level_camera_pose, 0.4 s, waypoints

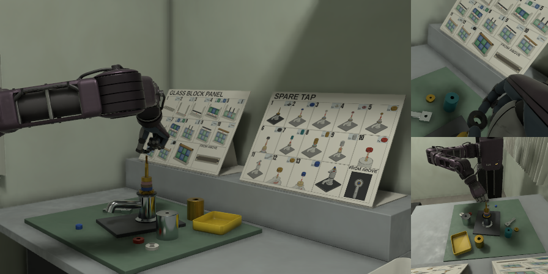R -162 193 1282, -30 94 17, 48 0 88, 10, tips 14 23 90, 15 54 92, 5 37 55, -8 33 50, -18 33 45. Camera 1202, 0 11 99, 100 -1 0
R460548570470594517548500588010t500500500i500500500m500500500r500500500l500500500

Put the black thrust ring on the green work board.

R454550555470594517548500588008t500502499i501496498m500501500r500501499l500500499
